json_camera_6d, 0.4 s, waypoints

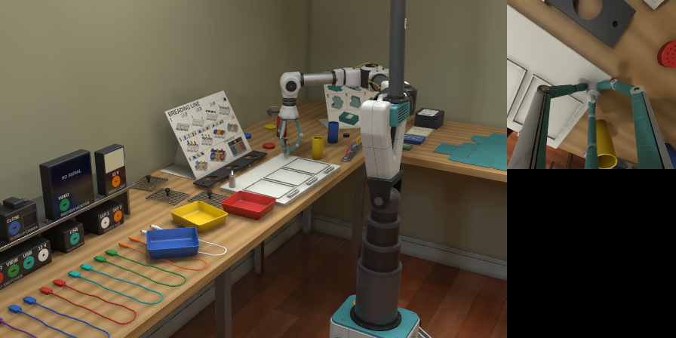R 145 -82 2740, -3 94 35, 48 -29 83, 20, tips 0 -14 198, 16 10 199, -14 10 198. Base. Camera 1794, 0 -93 -35
{"arm": {"position": [0.145, -0.082, 2.740], "rotation": [-0.876, -0.191, 0.443, 0.482, -0.293, 0.826], "gripper": 0.020, "thumb": [0.000, -0.014, 0.198], "index": [0.016, 0.010, 0.199], "middle": [-0.014, 0.010, 0.198]}, "base": [0.000, 0.000, 0.000]}

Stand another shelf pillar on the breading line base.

{"arm": {"position": [0.143, -0.082, 2.743], "rotation": [-0.001, -0.351, 0.936, 1.000, 0.026, 0.011], "gripper": 0.005, "thumb": [0.000, -0.006, 0.196], "index": [-0.006, 0.004, 0.192], "middle": [0.007, 0.001, 0.191]}, "base": [0.000, 0.000, 0.000]}
